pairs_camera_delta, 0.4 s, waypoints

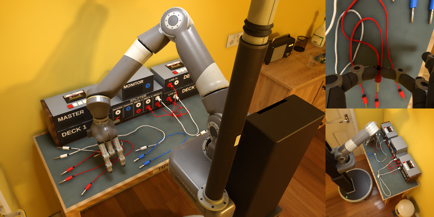R -247 188 1235, -2 80 60, 59 49 -64, 6, tips 0 -17 157, 30 95 176, 0 12 160, -30 95 176. Camera 996, 4 -78 -63

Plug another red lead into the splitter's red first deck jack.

position x=+40 y=-44 z=+41 rotation rx=-0.2 ry=+19.0 rz=+15.2 grip=-6 thumb thumb_x=+0 thumb_y=+18 thumb_z=-11 index index_x=+0 index_y=-1 index_z=+0 middle middle_x=+0 middle_y=-27 middle_z=-20 ring ring_x=+0 ring_y=+0 ring_z=+0
